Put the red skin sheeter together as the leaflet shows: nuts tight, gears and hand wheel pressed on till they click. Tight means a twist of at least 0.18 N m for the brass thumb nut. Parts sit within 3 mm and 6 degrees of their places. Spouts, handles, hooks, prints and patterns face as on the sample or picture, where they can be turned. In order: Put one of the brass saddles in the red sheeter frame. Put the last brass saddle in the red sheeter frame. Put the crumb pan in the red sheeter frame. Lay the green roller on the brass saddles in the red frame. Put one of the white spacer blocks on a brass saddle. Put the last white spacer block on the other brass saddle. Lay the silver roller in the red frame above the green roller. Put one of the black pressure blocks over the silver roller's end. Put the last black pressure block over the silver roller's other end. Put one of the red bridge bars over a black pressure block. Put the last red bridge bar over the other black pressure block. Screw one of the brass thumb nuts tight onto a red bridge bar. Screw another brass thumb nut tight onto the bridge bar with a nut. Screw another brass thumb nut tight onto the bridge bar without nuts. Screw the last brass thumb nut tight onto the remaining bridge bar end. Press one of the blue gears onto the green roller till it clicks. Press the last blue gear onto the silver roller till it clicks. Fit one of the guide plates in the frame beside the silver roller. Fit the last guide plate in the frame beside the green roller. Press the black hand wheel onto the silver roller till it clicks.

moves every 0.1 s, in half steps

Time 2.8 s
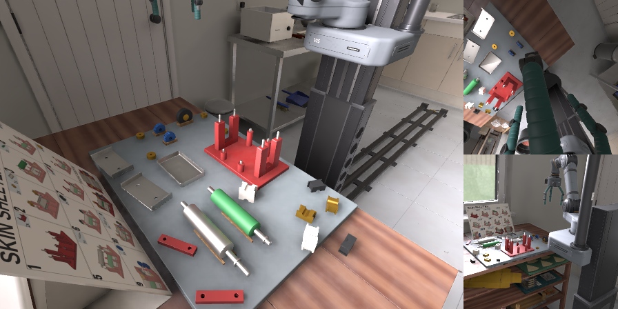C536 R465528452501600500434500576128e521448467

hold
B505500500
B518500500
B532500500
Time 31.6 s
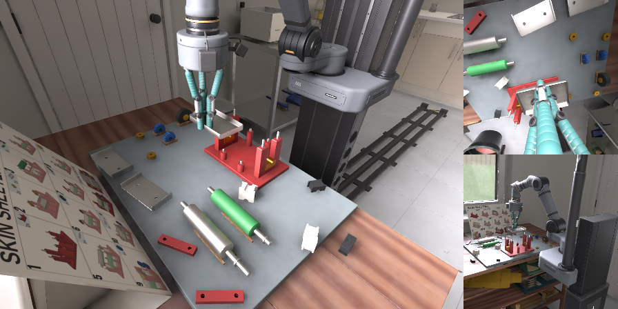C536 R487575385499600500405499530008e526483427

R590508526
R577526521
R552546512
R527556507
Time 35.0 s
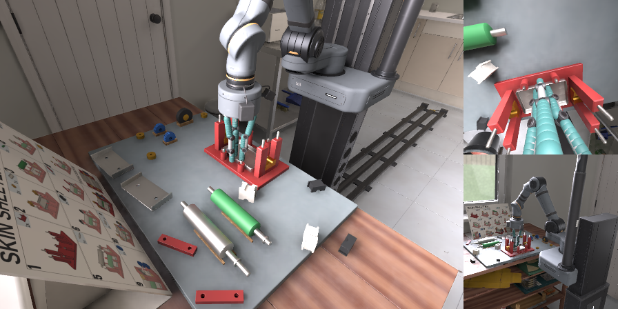C536 R504602391500600501404500529016e529485422

R500442502
R502428500
R502424498
R499422492
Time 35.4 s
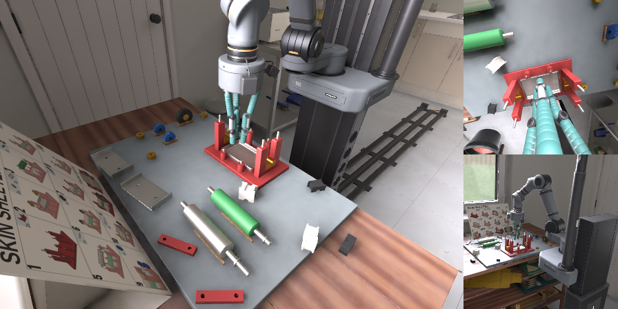C536 R505586390500600500404500529016e534480429

R500426482502500500540
R499442460502500500540
R501462437500502500540
R501484417500502500540
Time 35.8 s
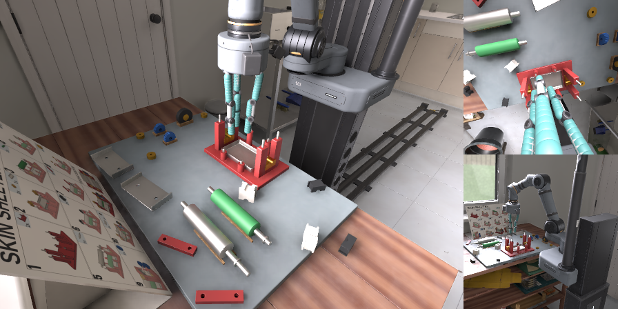C536 R505575380500600500405500530033e536480427

R499502405502502498540
R499522403502502500536
R500540407
R500554413498502500500
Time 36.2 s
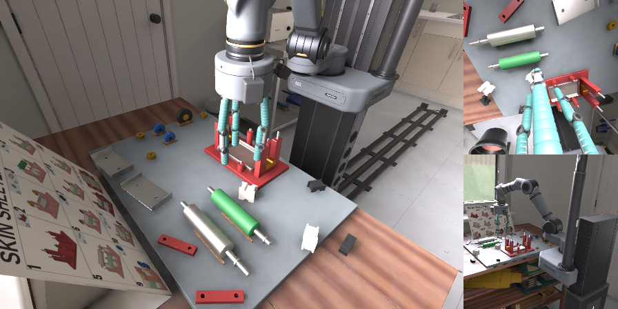C536 R505580360501600502405500531069e533490410

R499562420
R498566432
R498564446
R498546466
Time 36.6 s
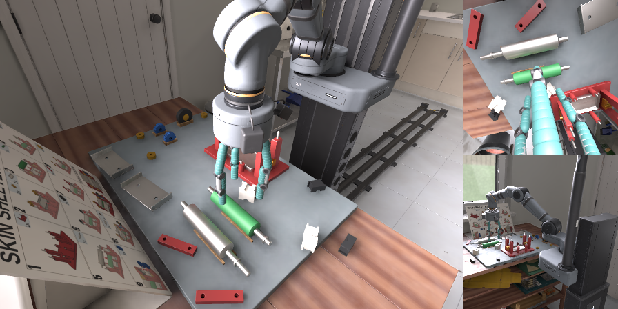C536 R505594347501600502405500532074e531504396

R498524484
R500508496
hold
hold
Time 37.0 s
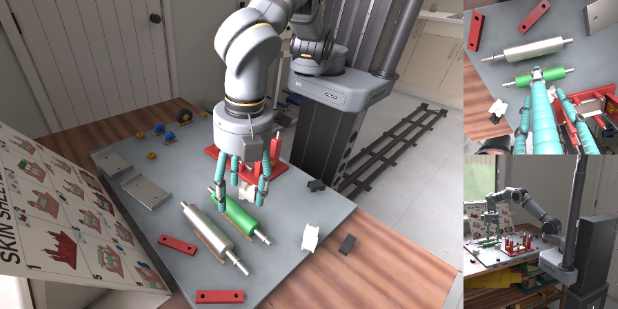C536 R505596346501600501405500532074e531506395

R498508500500502500500
R498518498500504500500
R500534498
R502544500
